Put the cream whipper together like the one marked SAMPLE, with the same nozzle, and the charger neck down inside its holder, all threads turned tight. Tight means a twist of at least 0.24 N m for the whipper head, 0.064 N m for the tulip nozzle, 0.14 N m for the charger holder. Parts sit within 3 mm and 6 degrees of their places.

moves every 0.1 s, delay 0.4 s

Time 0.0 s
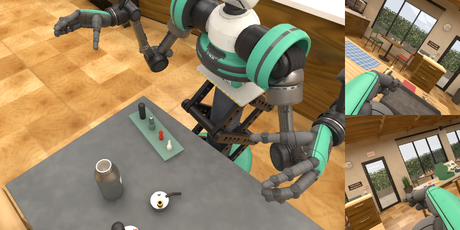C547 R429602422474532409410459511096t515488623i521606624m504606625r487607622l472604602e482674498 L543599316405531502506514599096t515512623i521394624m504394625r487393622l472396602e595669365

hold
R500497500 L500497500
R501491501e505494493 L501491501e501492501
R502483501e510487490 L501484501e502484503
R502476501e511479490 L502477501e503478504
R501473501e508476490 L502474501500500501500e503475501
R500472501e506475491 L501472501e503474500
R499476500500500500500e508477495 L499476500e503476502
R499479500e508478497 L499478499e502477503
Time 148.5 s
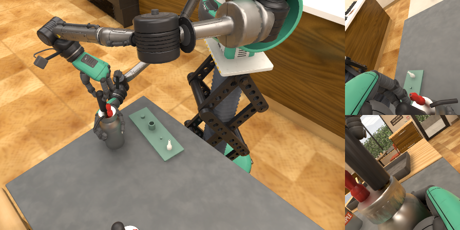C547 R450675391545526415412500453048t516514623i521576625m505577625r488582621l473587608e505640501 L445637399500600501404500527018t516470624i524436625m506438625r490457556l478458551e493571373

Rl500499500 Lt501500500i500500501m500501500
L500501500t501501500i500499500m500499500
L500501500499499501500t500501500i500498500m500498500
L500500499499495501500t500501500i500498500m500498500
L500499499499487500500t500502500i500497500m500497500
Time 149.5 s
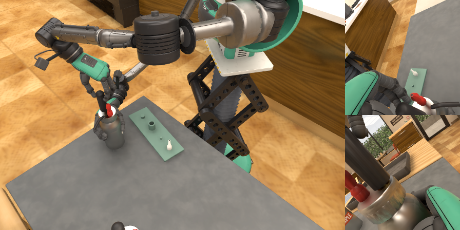C547 R450675391545526415412500453048t516514623i521576625m505577625r488582621l473587608e505640500 L445637399500600500400500508028t516475624i524431626m506432626r490457556l478459551e493572373

L499499498501446500500r500500502l501500502e527499464
L500499499501446500500r500500502
L500499499501446501500r500500502e537495462
L500499499501446501500r500500502l500500502
L500499499502446501500
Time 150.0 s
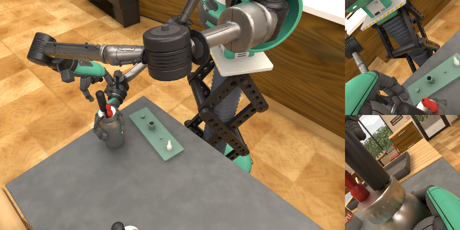C547 R450675391545526415412500453048t516514623i521576625m505577625r488582621l474587608e505640500 L445637399500600499432500427039t515480624i523426626m506426626r490459563l478461557e502573359

L501498499502447501500e540491473
L501498500501449501500
L501498501501453501500
L500499501501458501500e520482493
L500499501501463501500e514484496
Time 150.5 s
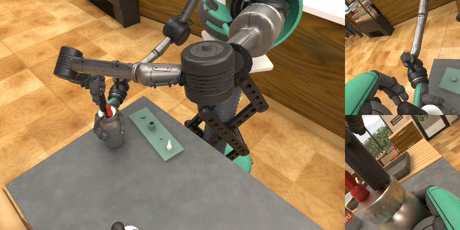C547 R450675391545526415412500453048t516514623i521576625m505577625r488582621l474587608e505640500 L445637398501600499523499403039t515480624i523426626m506426626r490459566l479461559e522570342

L501499502501465500500e510496496
L502500502500464500500e506507496
L501500500500463500500e500514498
L499500500500460500500
L499500500500455500500
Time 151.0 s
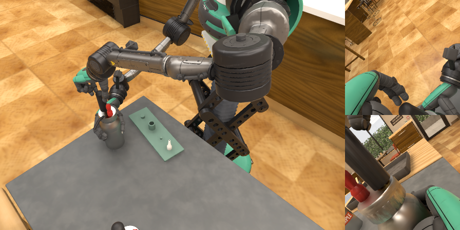C547 R450675391545526415412500453048t516514623i521576625m505577625r488582621l474587608e505640500 L445636399501600500583500445039t515480624i523426626m506426626r490459566l479461559e531564338

L499500501500450500500
L500500501500447500500
L500500501500446499500e458496527
L500500501500446499500
L500501501499445499500
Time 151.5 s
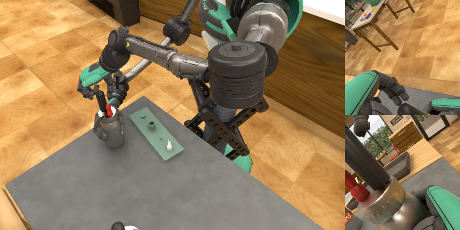C547 R450675391545526415412500453048t516514623i521576625m505577625r488582621l474587608e505640501 L445636399500600501598500518039t515480624i523426626m506426626r490459566l479461559e526568340

L500502501499445499500e463505534
L501502501500447498500
L501502501500450498500e473498533
L501503501500457498500e478487530
L500501501500469499500e486485524
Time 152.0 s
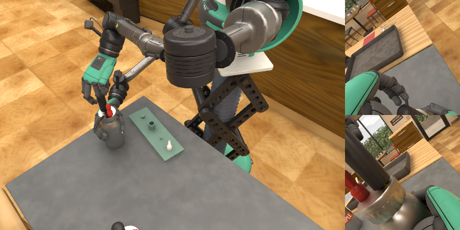C547 R450675391545526415412500453048t516514623i521576625m505577625r488582621l474587608e505640500 L445636399499600501539500592039t515480624i523426626m506426626r490459566l479461559e506568355

L500501501500481500500e493490514
L500500500
L500500499500498499500
hold
hold
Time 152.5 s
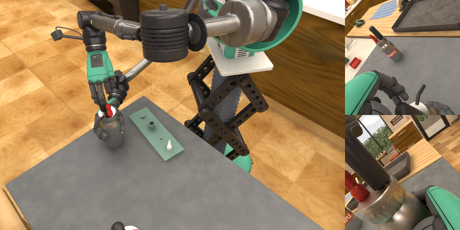C547 R450675391545526415412500453048t516514623i521576625m505577625r488582621l474587608e505639500 L445637399500600500474500597039t515480624i523426626m506426626r490459566l479461559e497565368

Lt500496501i500505500m500505500
Lt500490501i500511500m500511500
L500500500500501500500t500488500i500512500m500512500
Lt500493499i500504499m500504499
L500500501500501500500t502481494i499510497m500509496r500500498l500500498
L500500501t503469487i498516494m499515492r500500497l501500497
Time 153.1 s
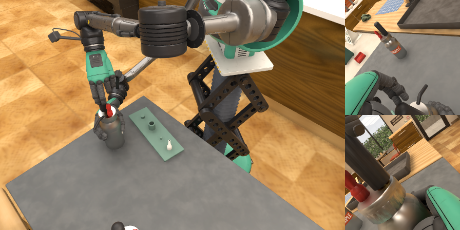C547 R450675391545526415412500453048t516514623i521576625m505577625r488582621l474587608e505639500 L445637399500600500472500596035t515479625i523429626m506429626r490459566l479461559e496564368

L500500500500502500500t505462481i497521492m499520490
L500500500500505500500t505461480i496522491m499521490r500500497l501499497
L500500500500514500500t505461480i496523491m499522490r500500497
L500500499500525500500t505463481m499521490l500499498
L500499499500539500500t504465483i498522491m501519491r500500497l500500498e516489480
